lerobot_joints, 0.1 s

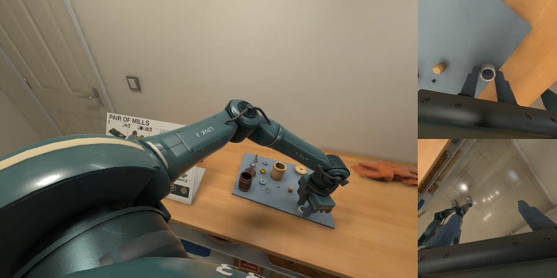R joints 134 4 110 77 41 83 110, 390 -546 1254, 0 0 -100, 0 -100 0, 110. L joints 88 7 -118 64 -79 63 10, 532 40 916, 1 -1 -100, -71 -71 0, 31. Torso joints 499. Base. Head 47 37. Camera 89 63 1441, 55 58 -60, 73 -68 0
{"right_j1.pos": 134.4, "right_j2.pos": 3.9, "right_j3.pos": 109.7, "right_j4.pos": 77.4, "right_j5.pos": 41.5, "right_j6.pos": 82.7, "right_j7.pos": 110.1, "right_grip.pos": 100, "left_j1.pos": 87.9, "left_j2.pos": 7.3, "left_j3.pos": -118.1, "left_j4.pos": 64.2, "left_j5.pos": -79.0, "left_j6.pos": 63.3, "left_j7.pos": 9.9, "left_grip.pos": 28, "t1.pos": 498.9, "forward.pos": 0.0, "left.pos": 0.0, "turn_left.pos": 0.0, "pan.pos": 46.9, "tilt.pos": 37.0}

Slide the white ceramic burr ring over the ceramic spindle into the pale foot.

{"right_j1.pos": 134.4, "right_j2.pos": 3.9, "right_j3.pos": 109.7, "right_j4.pos": 77.4, "right_j5.pos": 41.5, "right_j6.pos": 82.7, "right_j7.pos": 110.1, "right_grip.pos": 100, "left_j1.pos": 87.9, "left_j2.pos": 7.3, "left_j3.pos": -118.0, "left_j4.pos": 64.2, "left_j5.pos": -78.9, "left_j6.pos": 63.3, "left_j7.pos": 9.9, "left_grip.pos": 20, "t1.pos": 498.9, "forward.pos": -0.1, "left.pos": 0.1, "turn_left.pos": 0.0, "pan.pos": 46.8, "tilt.pos": 36.9}
